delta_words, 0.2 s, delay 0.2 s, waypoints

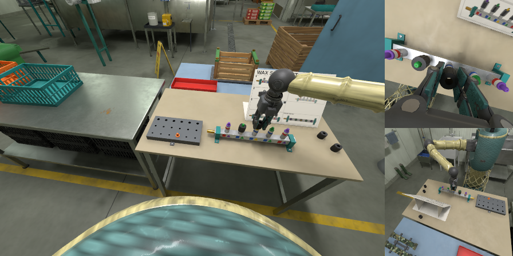R 330 514 493, -1 100 0, 99 1 -15, 31. Base. Camera 619, 0 74 67, 100 0 0

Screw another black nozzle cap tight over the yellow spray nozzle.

R down 4 cw 1 close 11 B500500500
